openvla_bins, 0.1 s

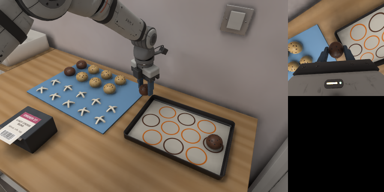R 6 -28 794, 3 74 67, 64 50 -58, 49. Base. Camera 558, 4 -78 -63

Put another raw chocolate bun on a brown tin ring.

136 139 114 128 128 128 109 128 128 128
